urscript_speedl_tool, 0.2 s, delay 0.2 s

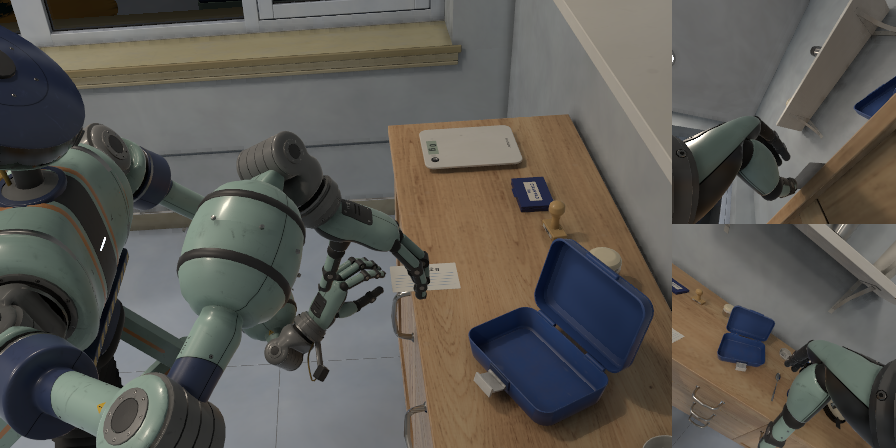R 4 661 773, 0 100 0, 100 0 2, 96, tips 15 -12 123, 21 106 124, 4 106 125, -13 107 122. L 16 987 1148, 87 5 49, -4 100 -3, 26, tips 15 -26 125, 21 -67 126, 4 -68 126, -12 -68 122. Camera 994, -4 59 80, 100 6 0

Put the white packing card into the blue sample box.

speedl(in_tool([0.000, 0.000, 0.000, 0.00, 0.00, 0.00]), a=5) # right
rq_move(0) # right
set_thumb([0.000, 0.000, 0.000]) # right
set_index([0.000, 0.000, 0.000]) # right
set_middle([0.000, 0.000, 0.000]) # right
set_ring([0.000, 0.000, 0.000]) # right
speedl(in_tool([0.017, -0.001, 0.080, 0.00, 0.00, 0.00]), a=5) # left
rq_move(185) # left
set_thumb([0.000, 0.000, 0.000]) # left
set_index([0.000, 0.000, 0.000]) # left
set_middle([0.000, 0.000, 0.000]) # left
set_ring([0.000, 0.000, 0.000]) # left
